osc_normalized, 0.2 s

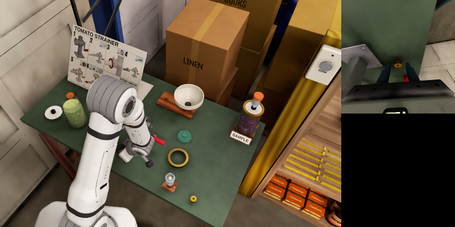R 420 -24 40, 27 46 -85, -86 51 1, 42. Camera -137 -260 1111, 59 4 -81, 9 -100 2

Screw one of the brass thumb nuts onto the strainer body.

[0.027, 0.035, -0.066, 0.000, 0.000, 0.000, 0.24]
